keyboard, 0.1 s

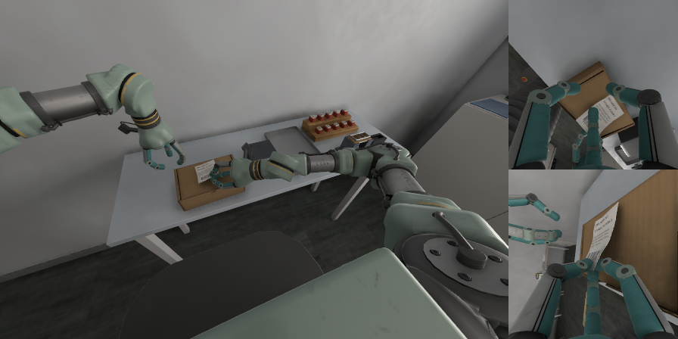R -133 442 365, -89 42 20, 37 90 -23, 0, tips 0 -9 146, 6 3 146, -6 3 146. L -275 394 394, -3 100 7, -36 -8 93, 45, tips 0 30 146, 26 -15 146, -26 -15 146. Base. Head -20 48. Camera 546, 0 75 67, 100 0 0

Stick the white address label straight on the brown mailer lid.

R> d1 f2 s1 e1 j1 L> d18 f7 w12 i1 x10 thumb 0 -4 -1 index -6 4 -2 middle 7 4 -2
